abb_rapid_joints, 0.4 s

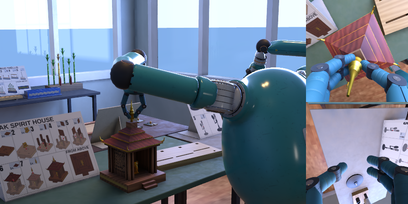R joints 71 111 -41 125 -84 84 -142, 393 -413 325, 34 -16 -93, 94 4 34, 35, tips 0 -26 146, 12 26 146, -12 25 146. L joints 96 85 -68 112 -80 90 -69, 448 302 286, 14 2 -99, -47 -88 -9, 9, tips 0 13 145, 12 -11 147, -12 -13 147. Torso joints 472. Camera -867 1232 638, 77 -61 -18, -62 -78 -1
T_ROB_R: MoveAbsJ [70.6,110.8,-41.3,124.7,-83.9,83.9,-141.7], vmax, fine, tool0;
T_ROB_R: g_MoveTo 34.6;
T_ROB_R: Set_thumb [0.0,-26.2,145.6];
T_ROB_R: Set_index [11.5,25.6,146.4];
T_ROB_R: Set_middle [-11.5,25.4,146.4];
T_ROB_L: MoveAbsJ [96.5,85.2,-68.4,111.9,-80.5,90.0,-68.9], vmax, fine, tool0;
T_ROB_L: g_MoveTo 8.6;
T_ROB_L: Set_thumb [0.0,13.5,145.1];
T_ROB_L: Set_index [11.5,-11.0,146.7];
T_ROB_L: Set_middle [-11.5,-13.3,147.3];
Set_torso [471.9];

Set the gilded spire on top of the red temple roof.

T_ROB_R: g_MoveTo 34.7;
T_ROB_R: Set_thumb [0.0,-27.1,145.5];
T_ROB_R: Set_index [11.5,26.6,146.3];
T_ROB_R: Set_middle [-11.5,24.9,146.3];
T_ROB_L: MoveAbsJ [94.8,85.2,-68.9,112.7,-81.8,88.3,-68.5], vmax, fine, tool0;
T_ROB_L: g_MoveTo 0.0;
T_ROB_L: Set_thumb [0.0,8.0,142.9];
T_ROB_L: Set_index [11.5,-6.8,145.3];
T_ROB_L: Set_middle [-11.5,-5.4,144.3];
